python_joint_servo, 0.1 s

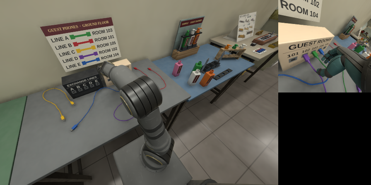R joints -33 14 -29 102 -35 44 100, 547 -21 104, 27 12 -96, 40 -92 0, 29, tips 12 19 104, 18 60 105, 3 61 105. Torso joints 450. Base. Camera 7 120 579, 57 -32 -75, -49 -87 0
arm.servo_j([-0.579, 0.246, -0.512, 1.785, -0.611, 0.768, 1.741])
arm.gripper.move(0.029)
arm.move_thumb(0.012, 0.019, 0.104)
arm.move_index(0.018, 0.060, 0.105)
arm.move_middle(0.003, 0.061, 0.105)
torso.move(0.450)
base.move(0.000, 0.000, 0.000)

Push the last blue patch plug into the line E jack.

arm.servo_j([-0.620, 0.132, -0.468, 1.916, -0.658, 0.660, 1.639])
arm.move_thumb(0.013, 0.019, 0.104)
arm.move_middle(0.004, 0.060, 0.105)
